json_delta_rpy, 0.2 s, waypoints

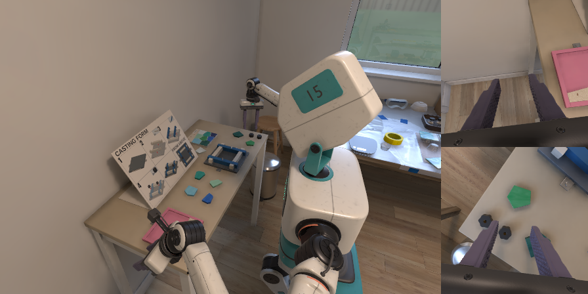R 385 -647 85, -3 10 -99, 94 35 1, 56. L 514 315 158, 64 -9 -77, -14 -99 0, 50. Base. Camera 178 659 844, 24 -79 -57, -96 -29 0

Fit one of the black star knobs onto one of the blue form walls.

{"right": {"position": {"x": -4.6, "y": -25.8, "z": -11.3}, "rotation": {"roll": -4.5, "pitch": -1.3, "yaw": 15.0}}, "left": {"position": {"x": -0.1, "y": 0.0, "z": 0.0}, "rotation": {"roll": 0.1, "pitch": -0.1, "yaw": 0.0}}}
